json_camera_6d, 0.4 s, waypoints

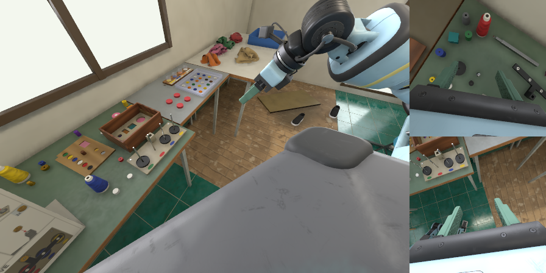R 141 -136 432, -39 33 86, 58 -63 51, 67. L -869 450 136, -49 47 73, 20 -76 62, 78. Base. Head -30 50. Camera 1365, 0 -64 -77
{"right": {"position": [0.141, -0.136, 0.432], "rotation": [-0.712, -0.700, -0.056, 0.583, -0.634, 0.508], "gripper": 0.067}, "left": {"position": [-0.869, 0.450, 0.136], "rotation": [-0.848, -0.453, -0.276, 0.203, -0.758, 0.620], "gripper": 0.078}, "base": [0.000, 0.000, 0.000], "head": [-0.525, 0.873]}

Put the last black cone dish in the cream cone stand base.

{"right": {"position": [0.141, -0.136, 0.432], "rotation": [-0.713, -0.699, -0.055, 0.583, -0.634, 0.508], "gripper": 0.067}, "left": {"position": [-0.880, 0.537, 0.163], "rotation": [-0.852, -0.436, -0.290, 0.179, -0.764, 0.620], "gripper": 0.078}, "base": [0.000, 0.000, 0.000], "head": [-0.524, 0.873]}
